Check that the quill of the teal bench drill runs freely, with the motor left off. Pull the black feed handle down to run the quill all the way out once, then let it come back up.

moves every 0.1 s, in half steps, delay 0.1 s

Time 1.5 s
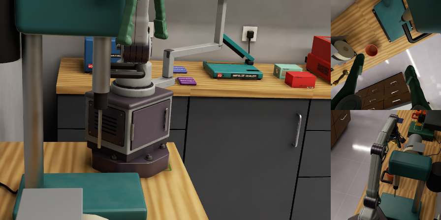C519 R493550487500600500558500582100

hold
R509500490497504503500
R522502472493508509500
R533506464491514516500
R538508464488520520500
R538508477485522521500
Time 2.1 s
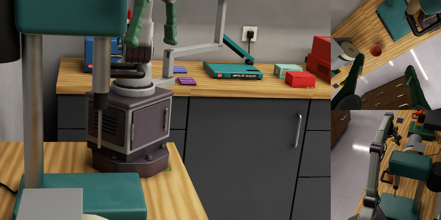C519 R498551481491600496564509577100

R533508491485522523493
R526510507485522523500
R519510523485522523486
R514510535485522523500
R509512546485522523492
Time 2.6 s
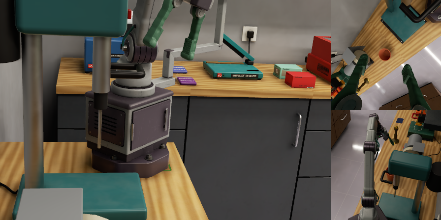C519 R505554482468594486573534559086

R505512556485522523500
R500512562486522520492
R495514566486522520500
R491516570487522522491
R488518573487524522500
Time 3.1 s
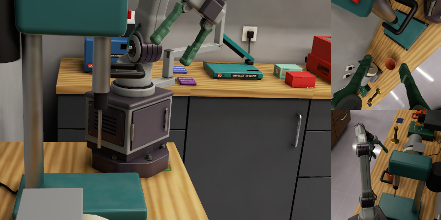C519 R506557497448584482574554540070

R485518572487524522494
R482520571487524522500
R480520566487524522500
R481520557489518517500
R483520545495510510500
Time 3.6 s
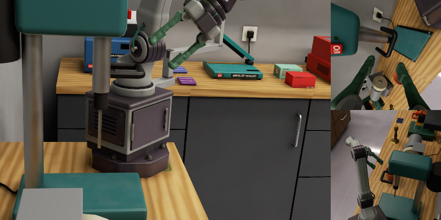C519 R500563518427566485565575513055

R489514526
R495506510
hold
hold
R496504501500502500493
R481518501
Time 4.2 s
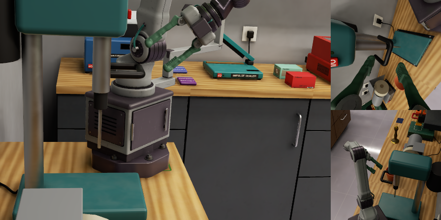C519 R498565522424564487563577511055

R467534502500500500485
R458540501
R459538499500500500477
R467528498
R478518498
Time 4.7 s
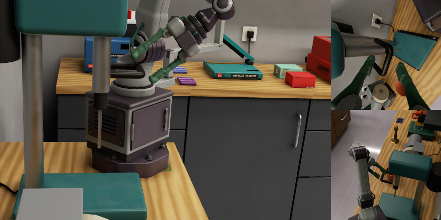C519 R490573522424564487563577510049

hold
R497502499
hold
R500500500502500499468
hold
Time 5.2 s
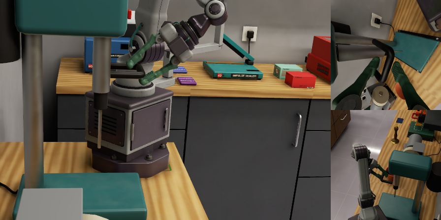C519 R487576522424564487563577510032

hold
hold
hold
hold
R500498500498500501500
hold
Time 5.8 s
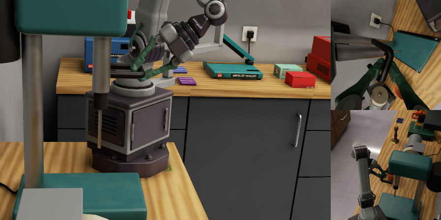C519 R487576522425564488563576511009

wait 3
R499496498
hold
hold
R499518498
R499542498
R499566498
R499580498
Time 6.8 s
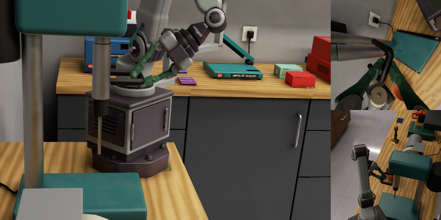C519 R487582522424564487563577511009

R499584498
R500578500
R500562500
R500548500
R500534500
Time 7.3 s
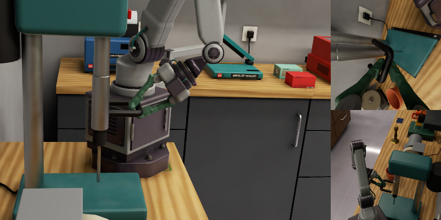C519 R487600522424563487562578511009

R500526500
hold
R500512500
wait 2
R502486499
R502460499
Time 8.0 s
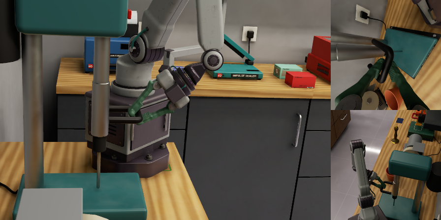C519 R487602522424563487562578511008

R502436499
R501420497
R502418499
R502430499
R502450499
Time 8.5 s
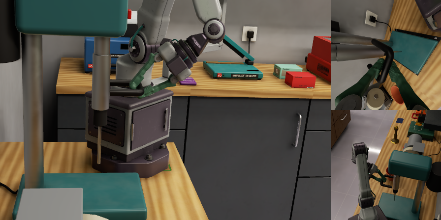C519 R487584522424564487563577512008

R500466500
R500484500
R500496500
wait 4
R501500497
hold
hold
R501502497497500499532
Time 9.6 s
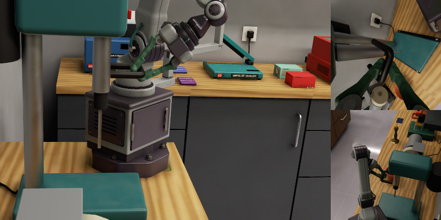C519 R487576522424564487563577511008

hold
hold
R500500500
hold
hold
R511490502500500500520
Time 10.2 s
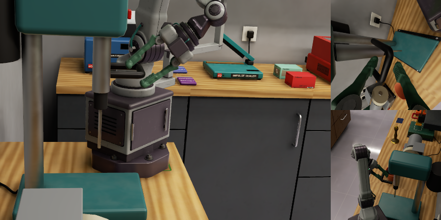C519 R487577522425564487563577511040

R530474506
R550456508500500500540
R566444511
R569442512501500502526
R557452510
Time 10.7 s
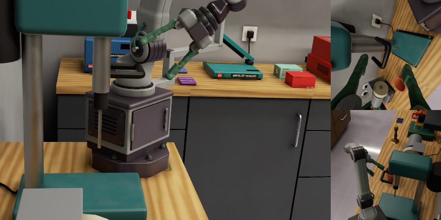C519 R497568524425565486564576511085

R537470507
R516486502
hold
hold
hold
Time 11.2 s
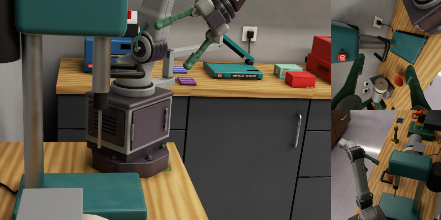C519 R506560525424564487563577511100

hold
hold
hold
hold
hold
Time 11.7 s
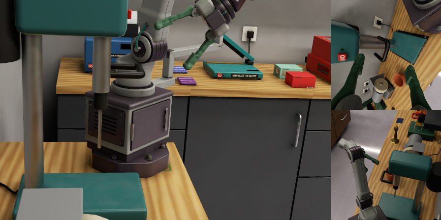C519 R506560525424564487563577511100

hold
hold
hold
hold
hold
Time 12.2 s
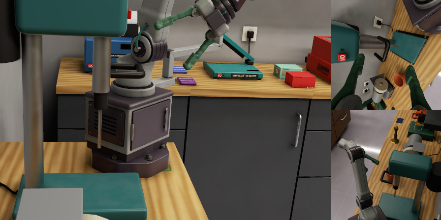C519 R506560525424564487563577511100

done
